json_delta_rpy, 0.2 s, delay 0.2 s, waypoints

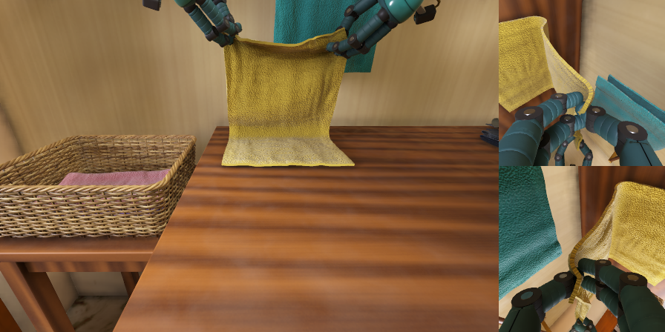R 682 -166 991, 59 54 -60, -70 -1 -71, 0, tips 0 -6 146, 12 4 146, -12 5 147. L 675 34 1012, 59 -55 -59, 71 1 71, 0, tips 0 1 145, 12 -7 147, -12 5 142. Base. Head 0 24. Camera 190 0 958, 91 0 -41, 0 -100 0

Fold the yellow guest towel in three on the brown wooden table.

{"right": {"position": {"x": -37.8, "y": -1.9, "z": -32.5}, "rotation": {"roll": -0.6, "pitch": 3.2, "yaw": -0.1}, "thumb": {"thumb_x": 0.0, "thumb_y": 26.1, "thumb_z": -16.3}, "index": {"index_x": 0.0, "index_y": -19.5, "index_z": -10.5}, "middle": {"middle_x": 0.0, "middle_y": -21.7, "middle_z": -12.0}}, "left": {"position": {"x": -42.7, "y": -2.7, "z": -34.2}, "rotation": {"roll": 0.5, "pitch": 1.5, "yaw": 0.0}, "thumb": {"thumb_x": 0.0, "thumb_y": -23.0, "thumb_z": -15.0}, "index": {"index_x": 0.0, "index_y": 22.7, "index_z": -11.7}, "middle": {"middle_x": 0.0, "middle_y": 8.4, "middle_z": -5.2}}, "base": {"forward": 0.0, "left": -0.4, "turn_left": 0.0}}
